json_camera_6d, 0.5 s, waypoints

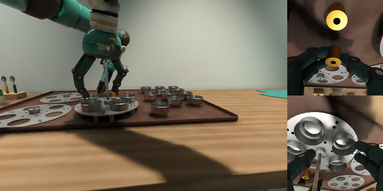R -117 -18 354, -21 87 46, -79 12 -59, 65, tips 0 -42 146, 12 41 147, -12 41 147. L -191 -30 581, -41 90 14, 14 22 -97, 16, tips 0 16 145, 12 -17 146, -12 -18 146. Base. Head 27 13. Camera 150, 0 -97 -22
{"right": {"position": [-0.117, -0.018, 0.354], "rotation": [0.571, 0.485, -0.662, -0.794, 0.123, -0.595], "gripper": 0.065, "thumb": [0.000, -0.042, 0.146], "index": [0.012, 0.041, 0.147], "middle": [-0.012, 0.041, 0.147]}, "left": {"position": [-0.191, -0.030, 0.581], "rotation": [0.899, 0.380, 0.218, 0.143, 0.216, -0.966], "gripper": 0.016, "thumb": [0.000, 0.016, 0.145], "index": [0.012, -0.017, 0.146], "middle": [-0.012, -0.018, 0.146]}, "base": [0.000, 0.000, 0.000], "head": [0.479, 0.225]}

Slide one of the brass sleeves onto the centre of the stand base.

{"right": {"position": [-0.006, -0.045, 0.329], "rotation": [0.545, 0.371, -0.752, -0.830, 0.113, -0.546], "gripper": 0.066, "thumb": [0.000, -0.042, 0.146], "index": [0.012, 0.041, 0.147], "middle": [-0.012, 0.041, 0.147]}, "left": {"position": [-0.162, -0.117, 0.501], "rotation": [0.895, 0.388, 0.220, 0.143, 0.217, -0.966], "gripper": 0.001, "thumb": [0.000, 0.000, 0.138], "index": [0.012, -0.005, 0.142], "middle": [-0.012, -0.004, 0.141]}, "base": [0.000, 0.000, 0.000], "head": [0.478, 0.223]}
